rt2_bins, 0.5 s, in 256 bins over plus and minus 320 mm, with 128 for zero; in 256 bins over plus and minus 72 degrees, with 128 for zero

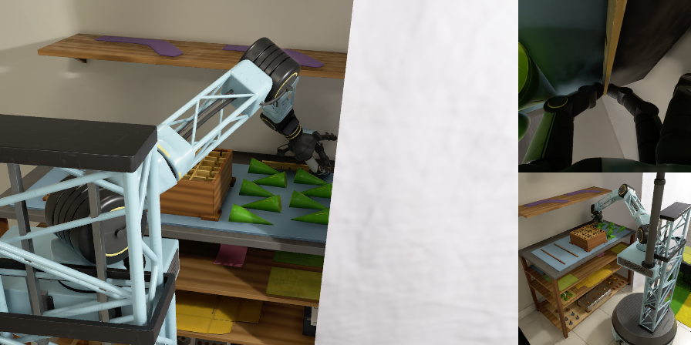R 917 -447 41, 28 -62 -73, 92 -5 39, 0, tips 0 -13 175, 30 118 163, 0 11 177, -30 121 160. Base. Camera -720 -345 781, 90 7 -43, 9 -99 4

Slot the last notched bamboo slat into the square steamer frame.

0 127 128 138 128 128 128 255 128 129 128 128 123 131 128 128 128 128 123 131 128 128 128
